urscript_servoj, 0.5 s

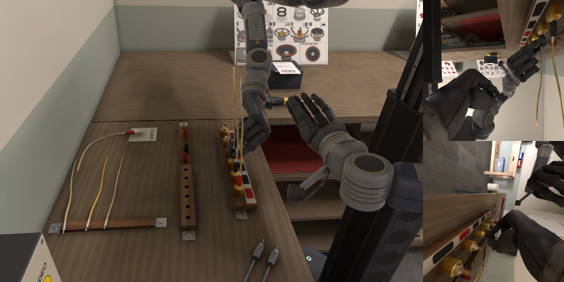R joints 64 75 -143 126 -43 -11 25, 310 -40 67, 71 35 -61, -44 90 0, 0, tips 14 36 124, 16 57 125, 6 45 63, -10 43 56, -22 42 51. L joints -42 -46 20 127 106 -65 119, 201 -13 196, 34 -82 46, 48 57 66, 0, tips 15 -41 123, 22 -51 126, 4 -50 125, -12 -51 122, -27 -53 109. Torso joints 628. Base. Camera 466 542 493, -14 -82 -56, -99 15 3
servoj([1.1143, 1.3109, -2.5023, 2.1947, -0.7433, -0.1997, 0.4360]) # right
rq_move(255) # right
set_thumb([0.014, 0.036, 0.124]) # right
set_index([0.016, 0.057, 0.125]) # right
set_middle([0.006, 0.045, 0.063]) # right
set_ring([-0.010, 0.043, 0.056]) # right
set_little([-0.022, 0.042, 0.051]) # right
servoj([-0.7291, -0.7984, 0.3475, 2.2150, 1.8414, -1.1400, 2.0803]) # left
rq_move(255) # left
set_thumb([0.015, -0.041, 0.123]) # left
set_index([0.022, -0.051, 0.126]) # left
set_middle([0.004, -0.050, 0.125]) # left
set_ring([-0.012, -0.051, 0.122]) # left
set_little([-0.027, -0.053, 0.109]) # left
set_torso([0.628])
set_base([0.000, 0.000, 0.0000])

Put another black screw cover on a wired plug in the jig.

servoj([1.0776, 1.3436, -2.2554, 1.9522, -0.6847, 0.5322, 0.2881]) # right
rq_move(236) # right
set_thumb([0.014, 0.031, 0.124]) # right
set_index([0.015, 0.062, 0.125]) # right
servoj([-0.7294, -0.7971, 0.3486, 2.2121, 1.8426, -1.1412, 2.0790]) # left
set_thumb([0.015, -0.044, 0.123]) # left
set_index([0.021, -0.048, 0.125]) # left
set_middle([0.005, -0.049, 0.124]) # left
set_base([0.000, 0.000, -0.0001])
